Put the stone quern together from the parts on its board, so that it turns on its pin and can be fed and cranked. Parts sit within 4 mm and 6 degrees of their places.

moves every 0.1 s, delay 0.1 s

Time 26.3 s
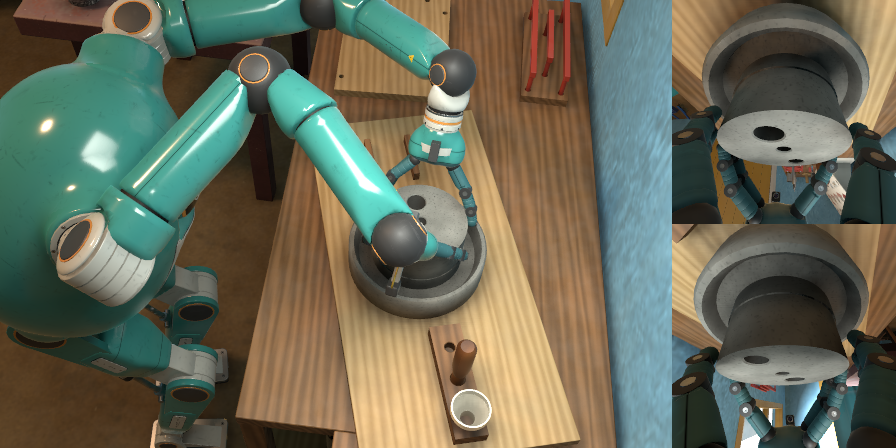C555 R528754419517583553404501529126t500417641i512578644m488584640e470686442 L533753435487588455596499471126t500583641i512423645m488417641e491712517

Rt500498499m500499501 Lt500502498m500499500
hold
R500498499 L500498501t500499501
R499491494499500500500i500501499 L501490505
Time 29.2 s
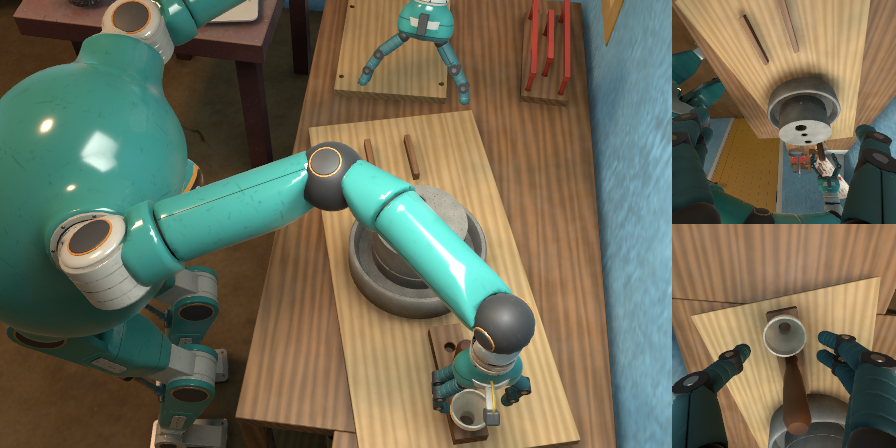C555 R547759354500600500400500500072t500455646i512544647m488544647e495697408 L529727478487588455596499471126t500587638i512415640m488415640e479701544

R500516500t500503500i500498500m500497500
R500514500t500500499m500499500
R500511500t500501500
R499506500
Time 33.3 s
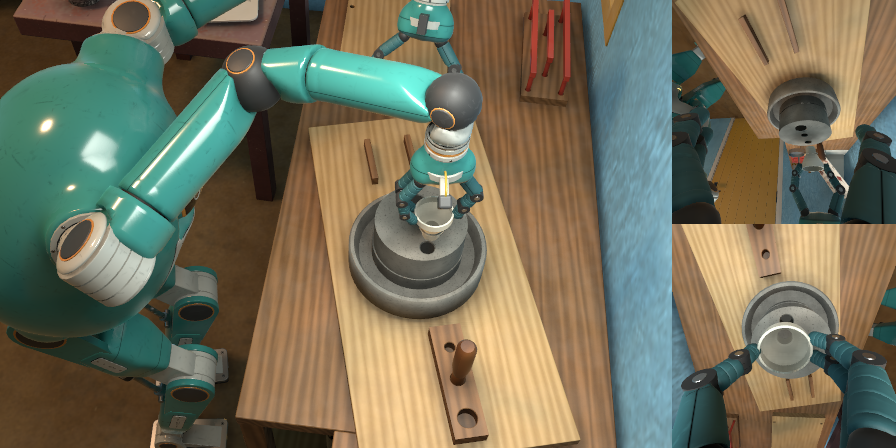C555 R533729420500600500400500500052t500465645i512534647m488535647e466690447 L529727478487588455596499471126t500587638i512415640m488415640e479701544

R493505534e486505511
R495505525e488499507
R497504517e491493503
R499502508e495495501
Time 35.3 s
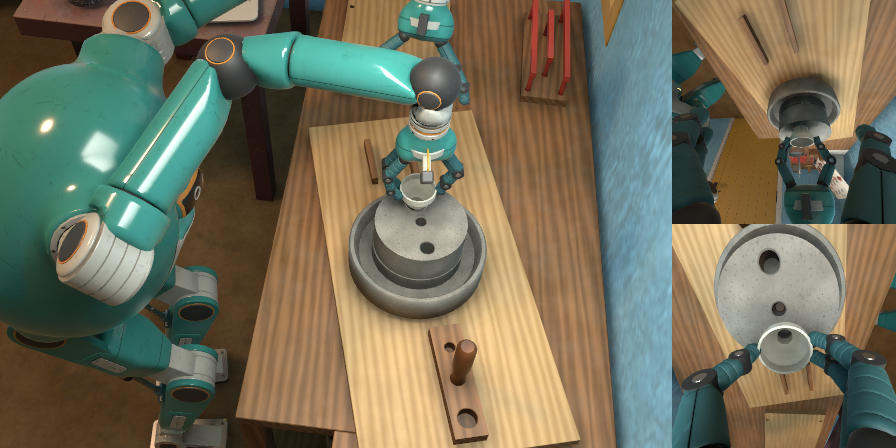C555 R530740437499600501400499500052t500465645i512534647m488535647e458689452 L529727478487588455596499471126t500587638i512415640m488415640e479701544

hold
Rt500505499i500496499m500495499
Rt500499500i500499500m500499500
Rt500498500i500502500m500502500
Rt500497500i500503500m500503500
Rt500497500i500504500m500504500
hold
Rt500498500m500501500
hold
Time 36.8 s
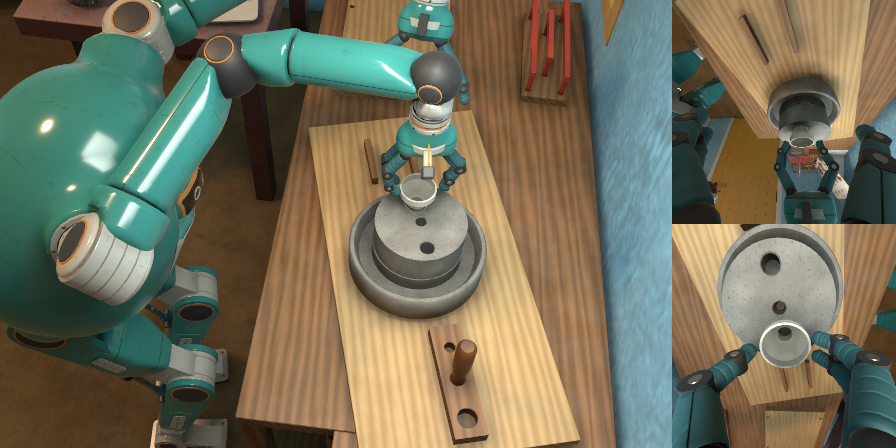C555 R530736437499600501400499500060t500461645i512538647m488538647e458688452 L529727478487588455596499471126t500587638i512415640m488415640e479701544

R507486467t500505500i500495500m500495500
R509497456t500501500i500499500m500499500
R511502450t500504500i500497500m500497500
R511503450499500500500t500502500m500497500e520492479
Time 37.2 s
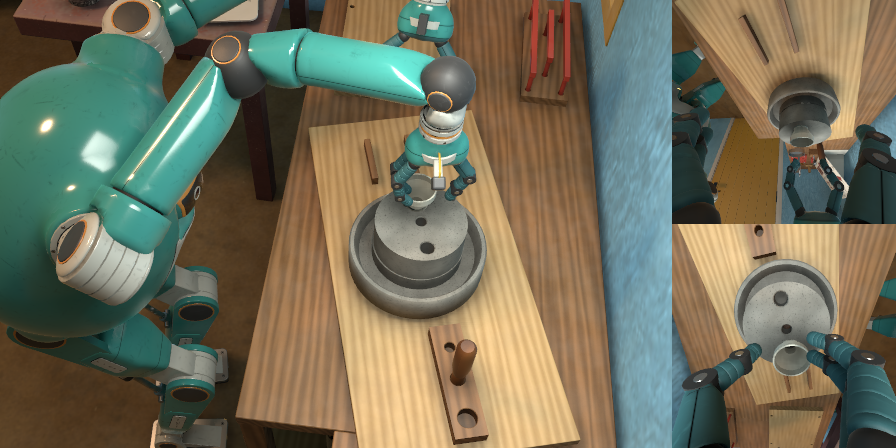C555 R533730424499600501400499500049t500467645i512533647m488533647e463683446 L529727478487588455596499471126t500587638i512415640m488415640e479701544

R511503450t500503500i500497500e520491477
R511503450t500501500i500499500
R511503449499500499500i500499500
R510506450
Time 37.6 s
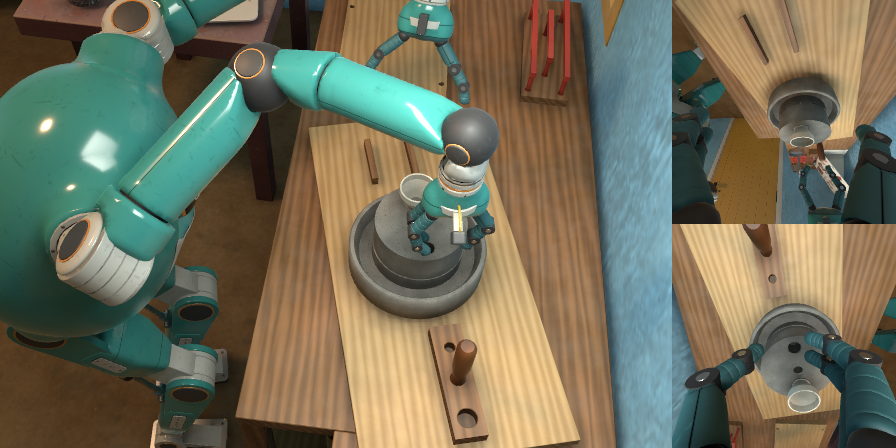C555 R538731402499600501400499500044t500469645i512530647m488531647e472680436 L529727478487588455596499471126t500587638i512415640m488415640e479701544

R510507454
R509509458
R508511462
R507511467
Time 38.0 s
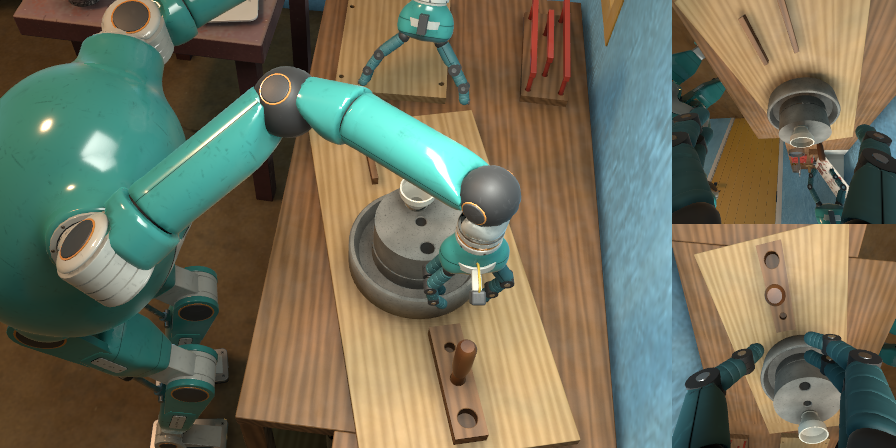C555 R543735379500600500400500500044t500469645i512530647m488530647e483681422 L529727478487588455596499471126t500587638i512415640m488415640e479701544

R505509476
R503506485
R502503494
R501501499
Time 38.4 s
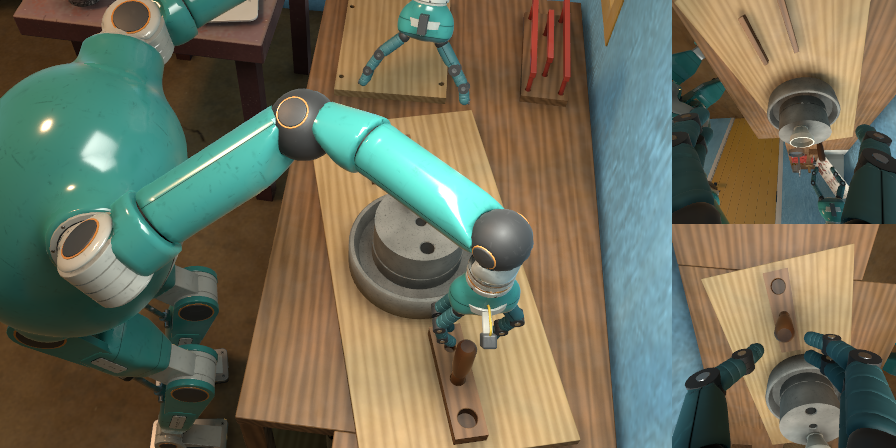C555 R545738370500600500400500500044t500469645i512530647m488530647e487682417 L529727478487588455596499471126t500587638i512415640m488415640e479701544

R500500500
hold
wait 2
R500509500t500501500i500499500m500499500e499500501
R500518500t500505499i500496499m500496499
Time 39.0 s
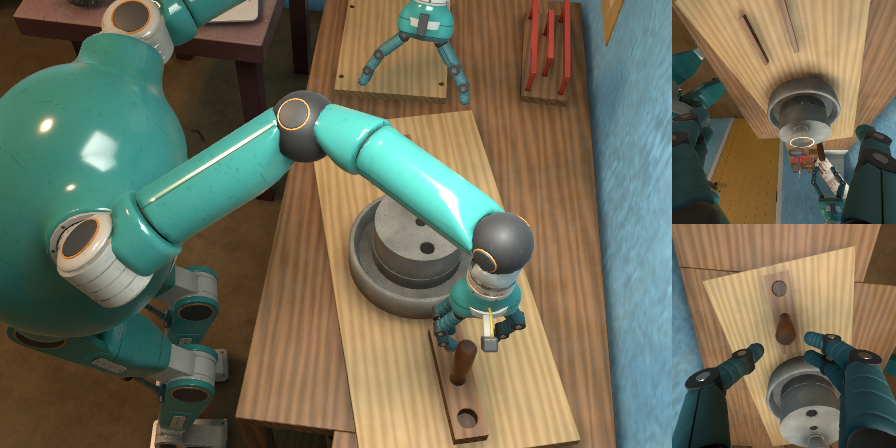C555 R545738370500600500400500500044t500469645i512530647m488530647e487682417 L529727478487588455596499471126t500587638i512415640m488415640e479701544

R500520500t500503500i500497500m500496500
R500518500t500503500i500497500m500497500
R500517500t500508498i500493499m500493499
R500517500t500502500i500499500m500498500
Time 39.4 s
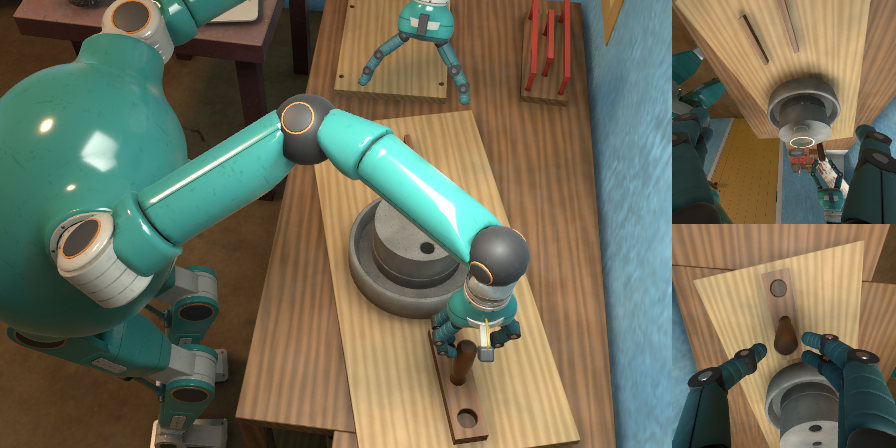C555 R545746370500600500400500500038t500472645i512527646m488527647e487685417 L529727478487588455596499471126t500587638i512415640m488415640e479701544

R499516500t500507499i500495499m500494499
R500513500t500497502i500501501m500501501
R500507500t500497501
hold
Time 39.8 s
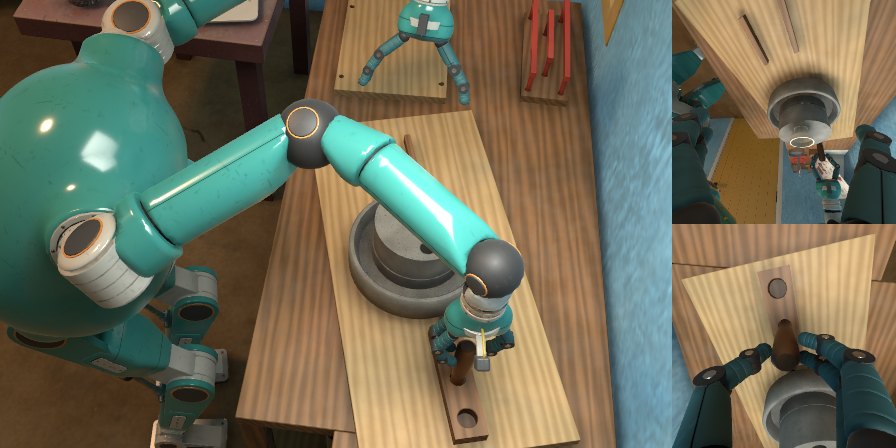C555 R545753370500600500400500500028t500478645i512523646m488522646e488688418 L529727478487588455596499471126t500587638i512415640m488415640e479701544

Ri500501500
R500500500t500505500i500495500m500495500
Rt500505500m500494500
Rt500505500i500495500
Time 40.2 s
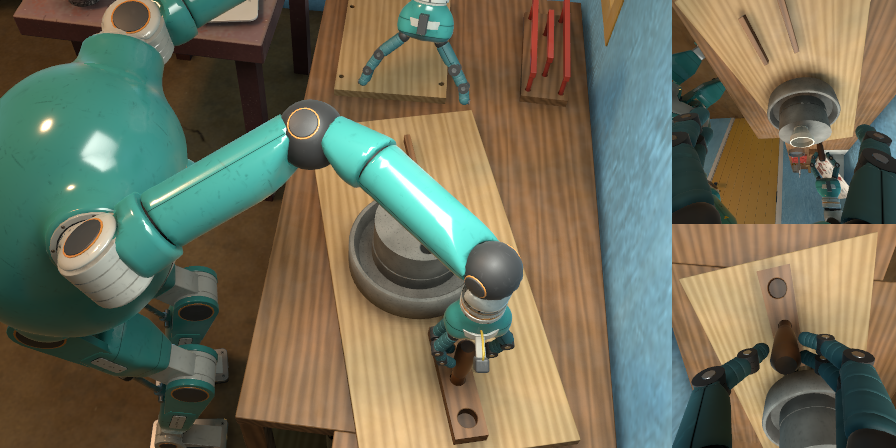C555 R545753370500600500400500500029t500476646i512523647m488522647e488688418 L529727478487588455596499471126t500587638i512415640m488415640e479701544

Rt500505500i500495500m500494500
Rt500501500i500495500m500499500
Ri500499499m500498499
Rt500507497i500496498m500494497
Rt500513495i500492497m500490496
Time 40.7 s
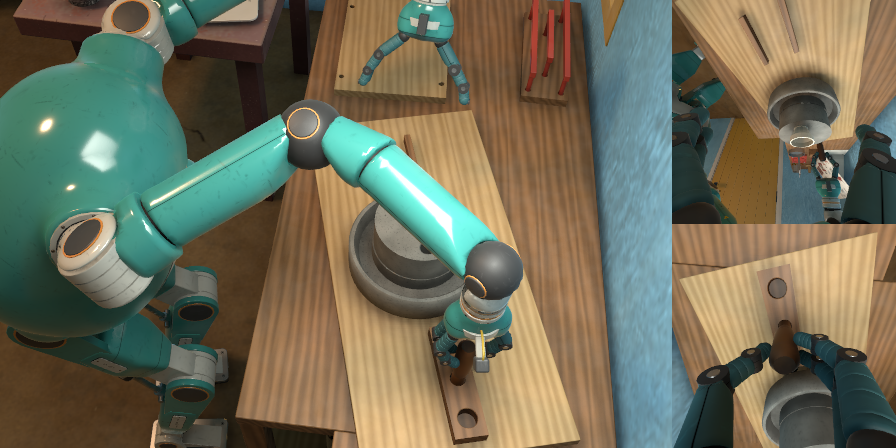C555 R545753370500600500400500500024t500478646i512518647m488520647e488688418 L529727478487588455596499471126t500587638i512415640m488415640e479701544

Rt500517493i500489496m500487495
Rt500516494m500487496
hold
hold
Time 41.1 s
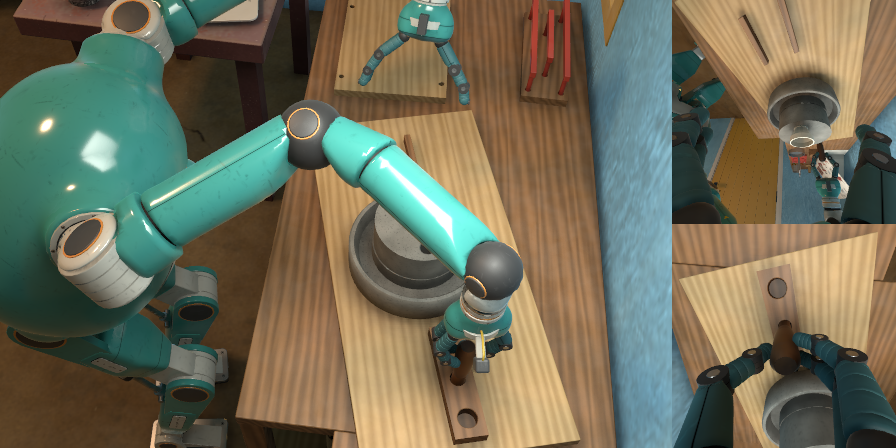C555 R545753370500600500400500500021t500480645i512517646m488519646e488688418 L529727478487588455596499471126t500587638i512415640m488415640e479701544

R500496500
R500492500
R500486500
R500479500
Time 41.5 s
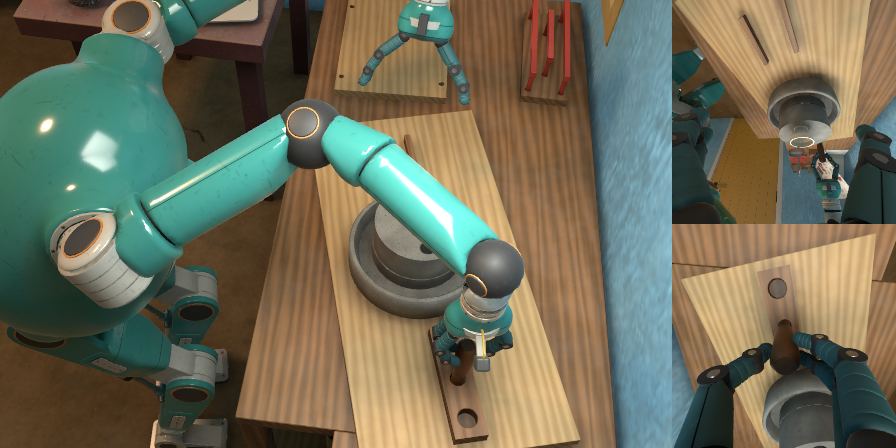C555 R545751370500600500400500500021t500480645i512517646m488519647e488687418 L529727478487588455596499471126t500587638i512415640m488415640e479701544

R501468500
R500459501
R500452503
R499449506
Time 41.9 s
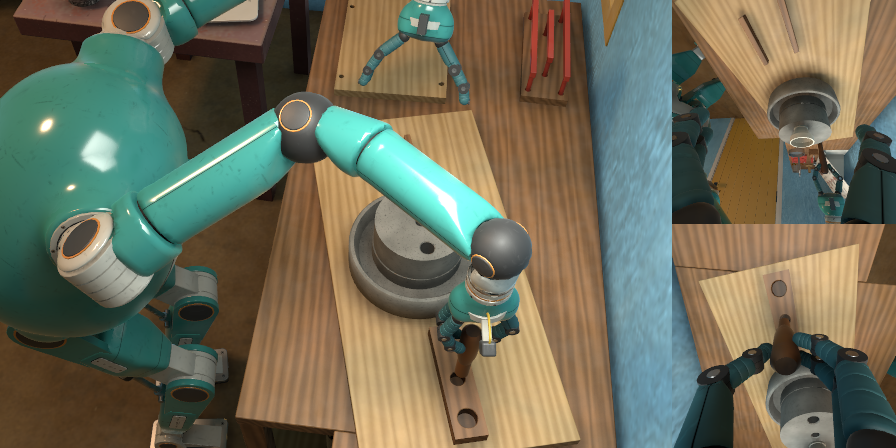C555 R545739370500600500400500500021t500480645i512517646m488519647e486682417 L529727478487588455596499471126t500587638i512415640m488415640e479701544

R495456517
R492466530e483484514
R489480543
R487491550
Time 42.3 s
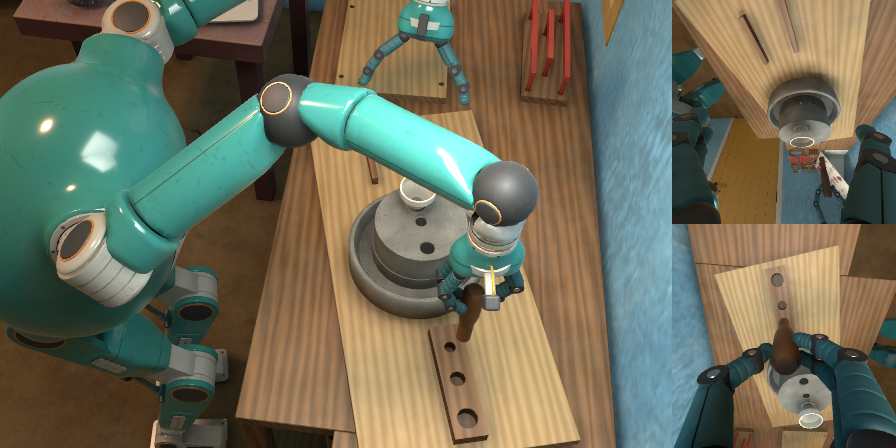C555 R543720377500600500400500500021t500480645i512517646m488519647e481674418 L529727478487588455596499471126t500587638i512415640m488415640e479701544

R486498551
R487500548
R489501542
R491502534
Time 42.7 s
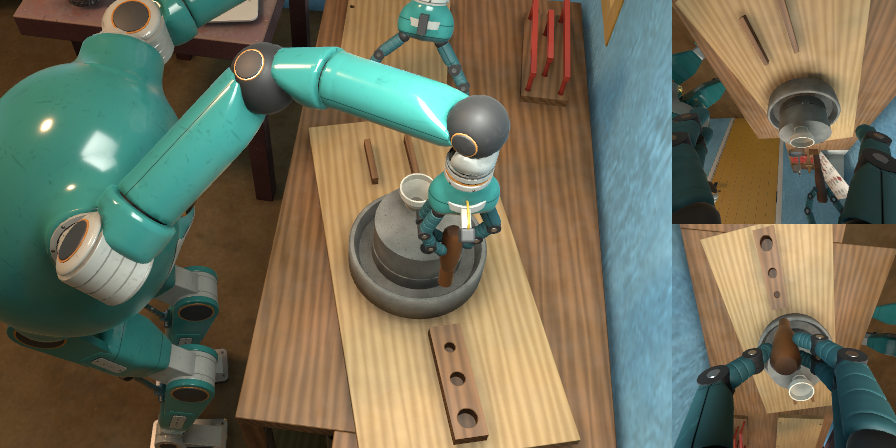C555 R537718399500600500400500500021t500480645i512517646m488519647e472675433 L529727478487588455596499471126t500587638i512415640m488415640e479701544

R494502525
R496502517e492501508
R498501508e495498503
R499500502
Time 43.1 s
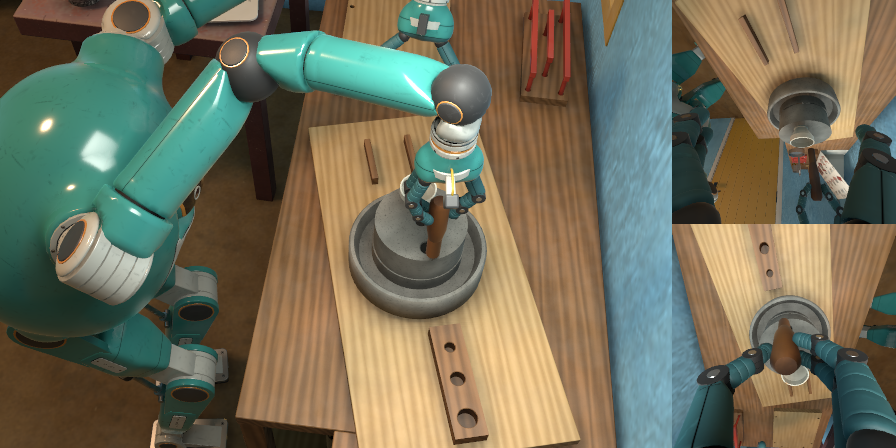C555 R534719410500600500400500500021t500480645i512517646m488519647e467677439 L529727478487588455596499471126t500587638i512415640m488415640e479701544

hold
hold
hold
R499501504501500501500
R499503508
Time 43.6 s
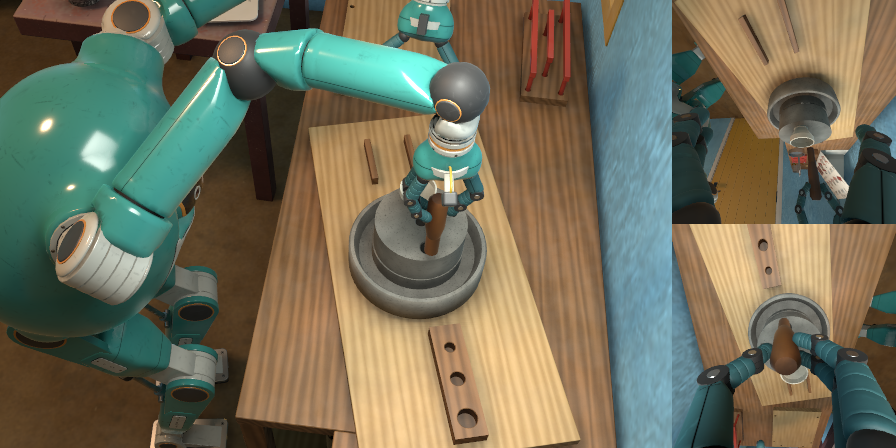C555 R534719411500600500400500500021t500480645i512517646m488519647e466677439 L529727478487588455596499471126t500587638i512415640m488415640e479701544

R499505508501500501500
R499505506
R499506503
R500507501
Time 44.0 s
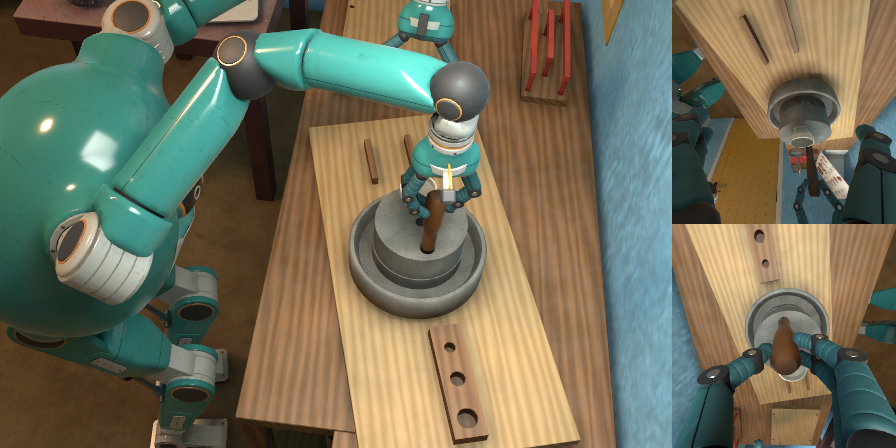C555 R533721414499600501400499500021t500480645i512517646m488519647e466678440 L529727478487588455596499471126t500587638i512415640m488415640e479701544

R500509500
R500511499
R500511499
R500511500
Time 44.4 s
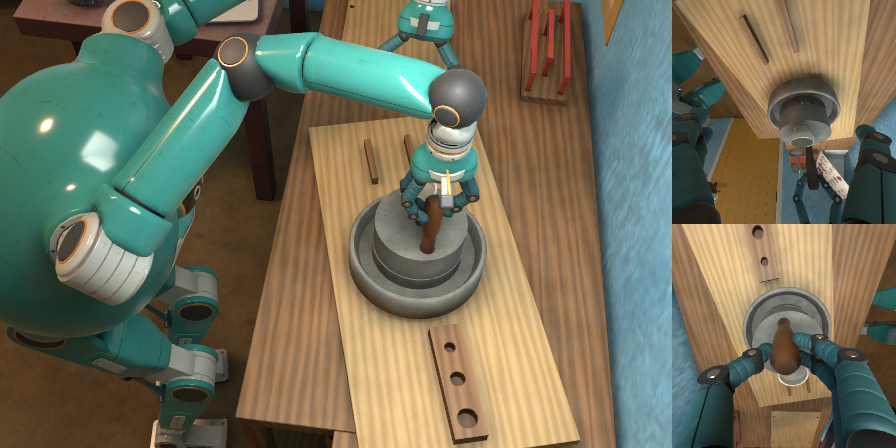C555 R533725414499600501400499500021t500480645i512517646m488519647e466679442 L529727478487588455596499471126t500587638i512415640m488415640e479701544

R500512500
R500511500
R500509500
R500507500
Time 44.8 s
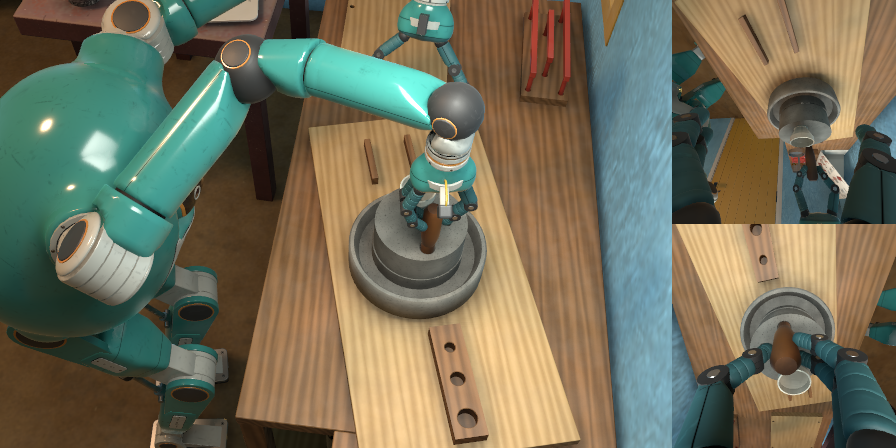C555 R533730414499600501400499500021t500480645i512517646m488519647e466682443 L529727478487588455596499471126t500587638i512415640m488415640e479701544

hold
R500501500
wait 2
Rt500507498i500495499m500493498
Rt500499500i500499500m500499500
Rt500499500i500502500m500502500
Rt500498500i500503500m500503500
Rt500497500i500504500m500504500
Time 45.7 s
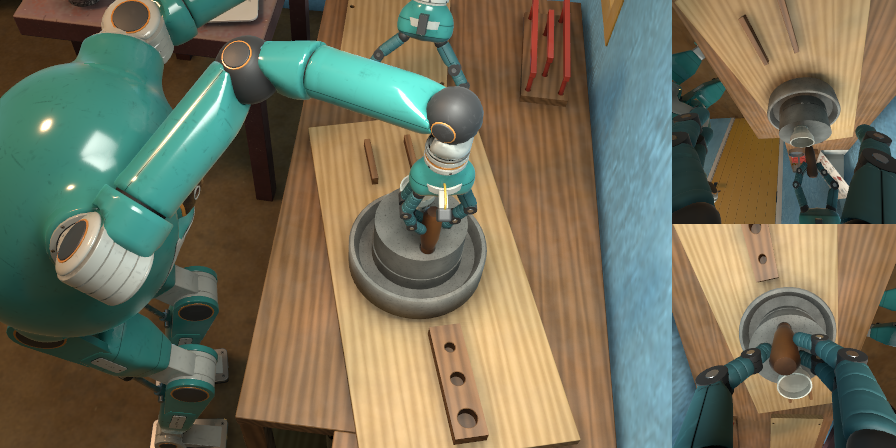C555 R533731414499600501400499500023t500478645i512518646m488520647e466683443 L529727478487588455596499471126t500587638i512415640m488415640e479701544

hold
Ri500503500m500503500
hold
Rt500499500i500502500
hold
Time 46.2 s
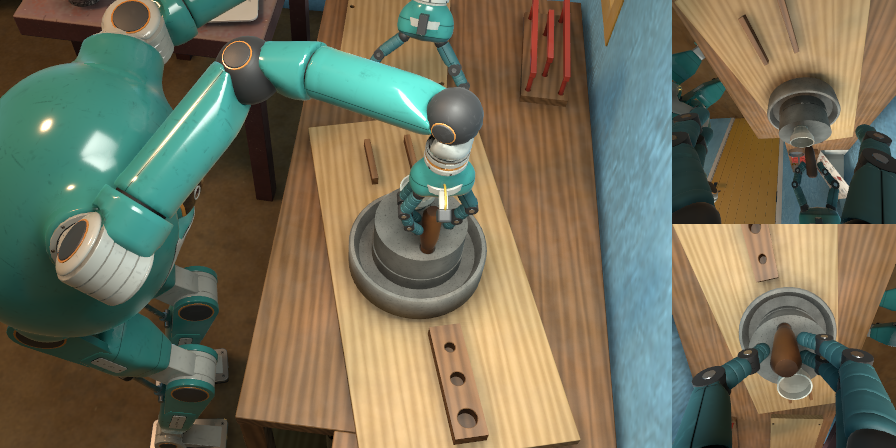C555 R533731414499600501400499500031t500475645i512523646m488525647e466683443 L529727478487588455596499471126t500587638i512415640m488415640e479701544

hold
R500490500t500492500i500509500m500508500
R500480500t500483500i500517500m500516500
R498470498t500478500i500523500m500522500
R495466495t500483500i500517500
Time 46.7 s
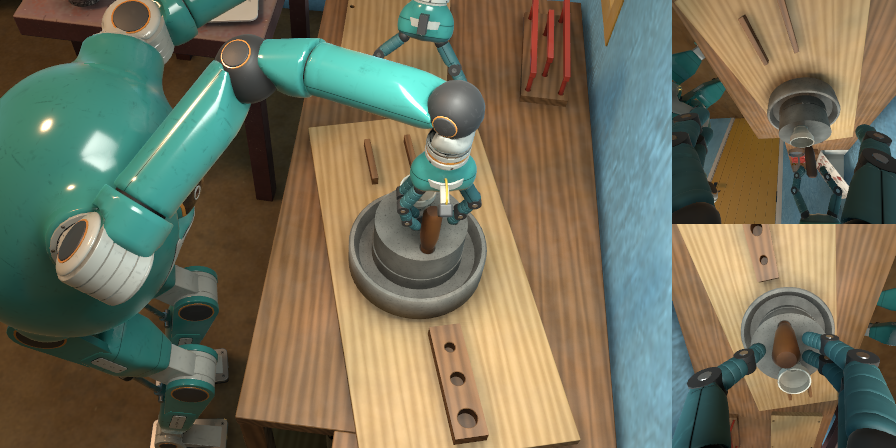C555 R533727414499600501400499500046t500468645i512531647m488531647e466681442 L529727478487588455596499471126t500587638i512415640m488415640e479701544

R486472485e492482494
R476484473
R469492466
R466496464
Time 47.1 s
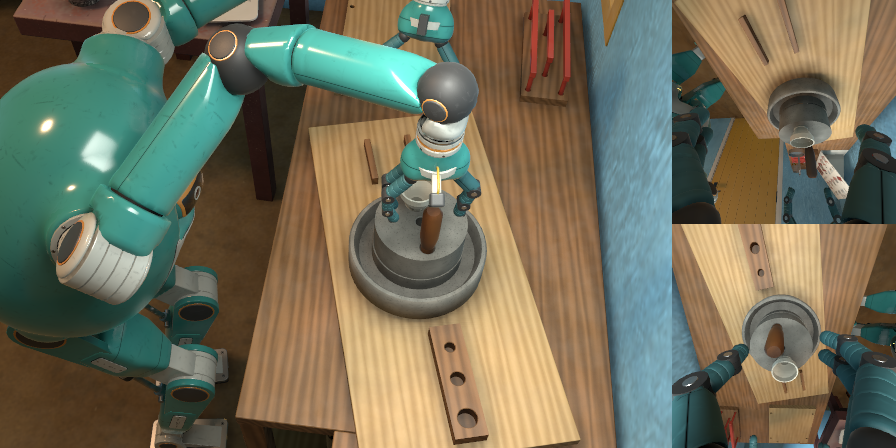C555 R527716407499600501400499500079t500451646i512547647m488547647e463674440 L529727478487588455596499471126t500587638i512415640m488415640e479701544

R466497464
R467498465e497497500
R471498469e500499500
R476499474
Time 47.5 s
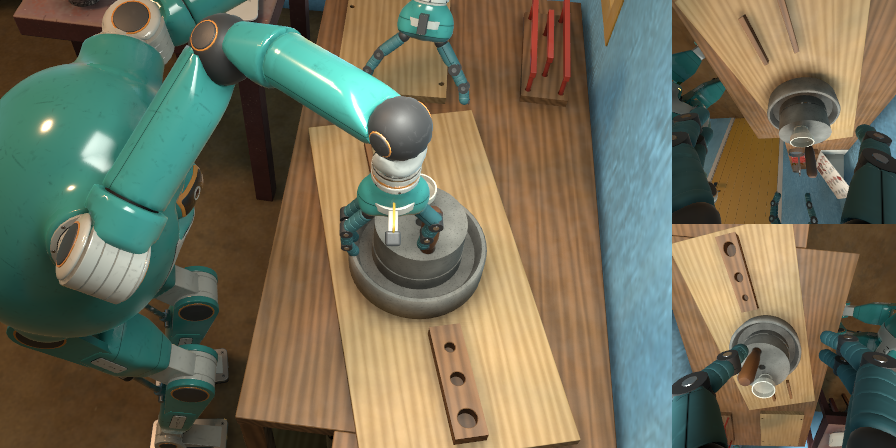C555 R513714392499600502400499500079t500451645i512548647m488548647e460671441 L529727478487588455596499471126t500587638i512415640m488415640e479701544

R483499481
R490500489e503502499
R495499495
hold
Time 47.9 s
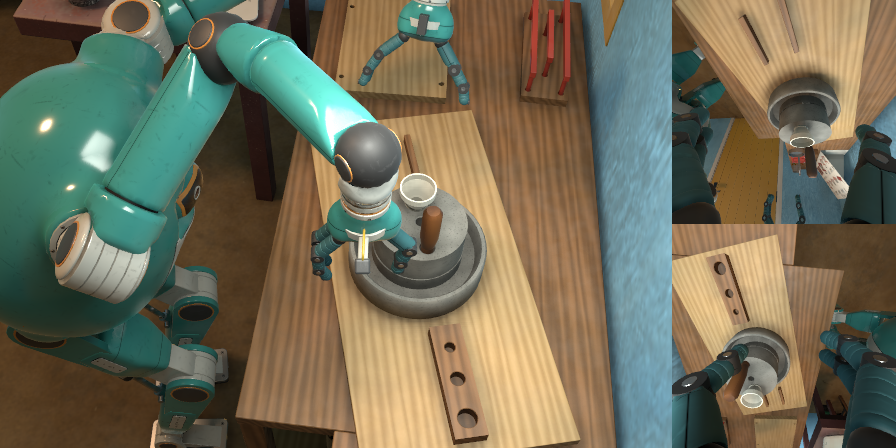C555 R505714383499600502400499500079t500451645i512548647m488548647e460670440 L529727478487588455596499471126t500587638i512415640m488415640e479701544

hold
hold
hold
hold
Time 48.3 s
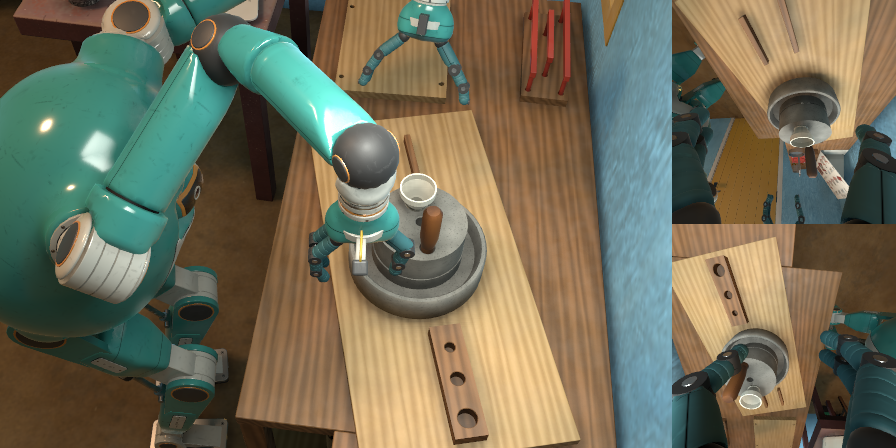C555 R504714383499600502400499500079t500451645i512548647m488548647e460670440 L529727478487588455596499471126t500587638i512415640m488415640e479701544

hold
hold
hold
hold
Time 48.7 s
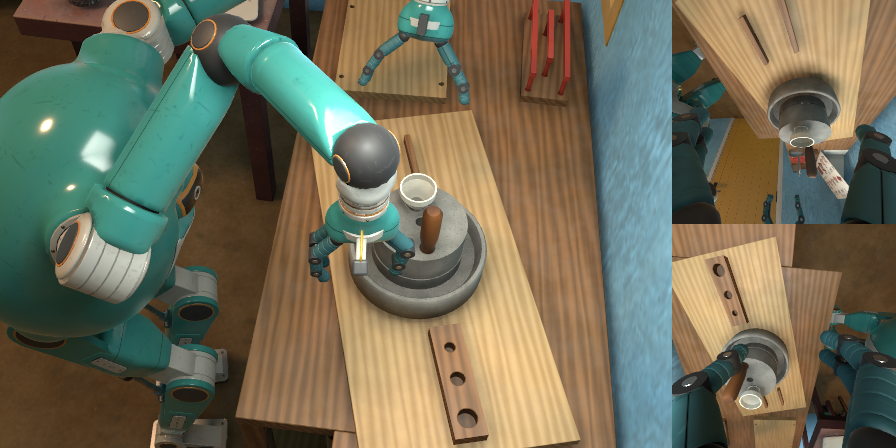C555 R504714383499600502400499500079t500451645i512548647m488548647e460670440 L529727478487588455596499471126t500587638i512415640m488415640e479701544

hold
hold
hold
hold
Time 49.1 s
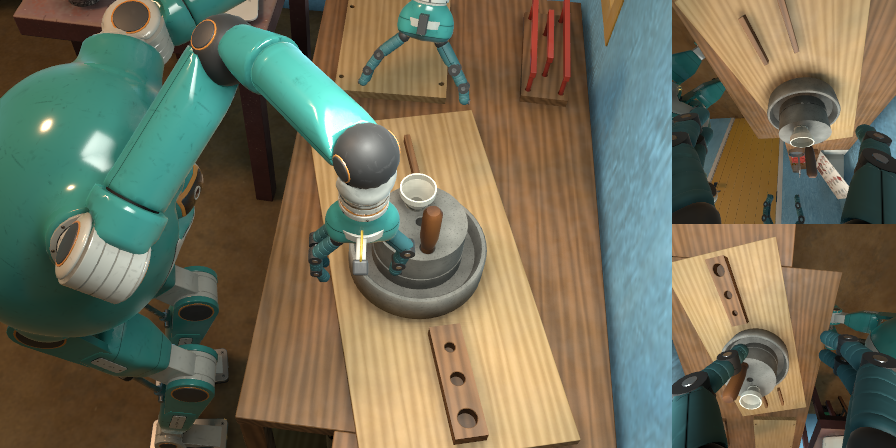C555 R504714383499600502400499500079t500451645i512548647m488548647e460670440 L529727478487588455596499471126t500587638i512415640m488415640e479701544

done
